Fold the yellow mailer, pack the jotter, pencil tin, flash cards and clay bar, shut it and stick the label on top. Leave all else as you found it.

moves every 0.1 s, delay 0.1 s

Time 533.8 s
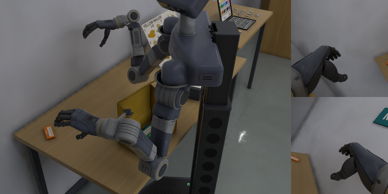C535 R433673626443579477426439473081t515499624i521595626m504595625r488596622l473592608e492718619 L437679465434571525566571475068t515495624i521412625m504412625r487412622l472409609e510729469

R479529466502498493500t500501500i501500500m499500500r500498500
R479529467503497493500t500506500i500499500m500498500
R479528468503497493500t500501500i500498500m500499500
R479528468502498493500t500499500
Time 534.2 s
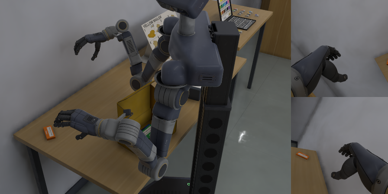C535 R424687611454586479420449467073t515504624i521593626m504591625r488592622l473591609e496723611 L437679464434571525566571475068t515495624i521412625m504412625r487412622l472409609e510729469

R479529468502498493500m500501500
R479528468502498494500
R479528468502498494500
R480528468502498493500
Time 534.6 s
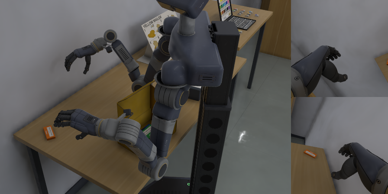C535 R414700597464591480416459463072t515503624i521590625m504591625r488592622l473591609e497725605 L437679464434571525566571475068t515495624i521412625m504412625r487412622l472409609e510729469

R480526468502499493500
R479525469503499493500
R479524470503499493500
R480524470503500494500
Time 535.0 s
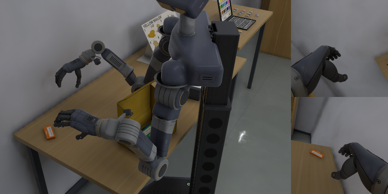C535 R405712582476596483413471460073t515503624i521590625m504591625r488592622l473591609e495724601 L437679464434571525566571475068t515495624i521412625m504412625r487412622l472409609e510729469

R480524469502500494500
R480524469502499493500
R480524470503499493500
R480524470503500493500
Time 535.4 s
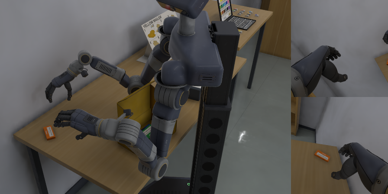C535 R396724568487598487411482458073t515503624i521590625m504591625r488592622l473591609e489720597 L437679464434571525566571475068t515495624i521412625m504412625r487412622l472409609e510729469

R480524469502500493500
R479524470502499493500
R481522472502499494500
R489513483501500497500
